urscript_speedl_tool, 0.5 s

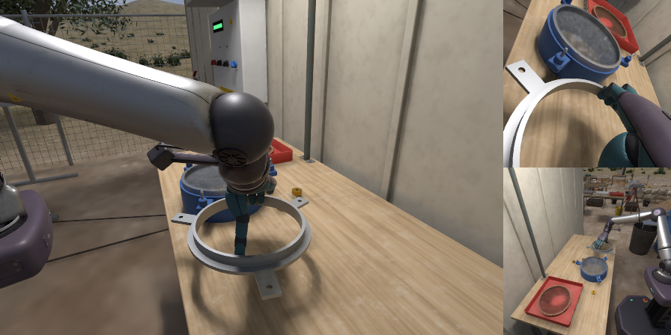R -26 285 406, 0 100 -1, 6 1 100, 96, tips 14 -31 110, 21 129 108, 4 129 109, -12 128 106, -30 124 85. Base. Camera 1162, -2 39 92, 100 4 0

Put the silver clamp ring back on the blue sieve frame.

speedl(in_tool([0.065, 0.188, -0.073, 0.00, 0.00, 0.31]), a=5)
rq_move(0)
set_thumb([0.002, -0.008, -0.010])
set_index([0.000, 0.002, -0.002])
set_middle([0.000, 0.005, -0.002])
set_ring([0.000, 0.005, -0.006])
set_little([0.000, 0.000, 0.000])
set_base([0.000, 0.000, 0.000])
